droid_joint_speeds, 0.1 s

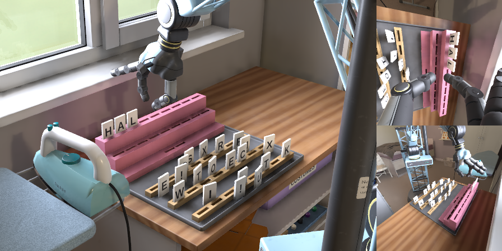R joints -17 31 10 93 -1 37 -12, 769 351 215, 27 21 -94, 74 58 34, 18, tips 0 -20 176, 30 127 155, 0 21 178, -30 127 155. Torso joints 425. Camera -621 545 823, 88 -19 -44, -20 -98 2

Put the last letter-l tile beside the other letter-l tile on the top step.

[0.03, -0.04, 0.01, 0.10, 0.01, -0.05, -0.03, 0.89, 0.000, 0.000, 0.000, 0.000, 0.000, 0.000, 0.000, 0.000, 0.000, 0.000, 0.000, 0.000, 0.000]
